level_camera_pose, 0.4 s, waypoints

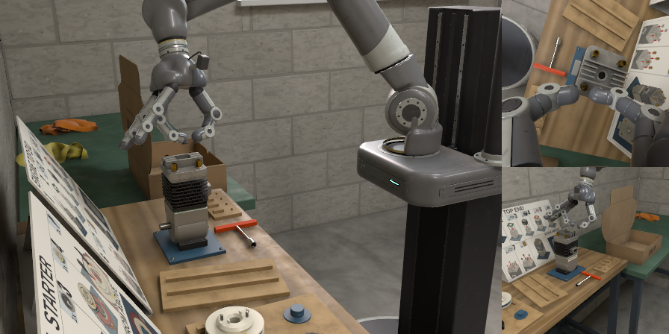R -130 304 1042, 16 91 -37, -79 -11 -61, 12, tips 0 -20 158, 30 124 157, 0 15 159, -30 125 157. Base. Camera 1364, -1 33 95, 100 2 0
R468576510516591463421489439012t500500500i500500500m500500500r500500500 B500500500

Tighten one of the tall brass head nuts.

R467581510516591461418491444013t500501500i500502498m500502501r500501499
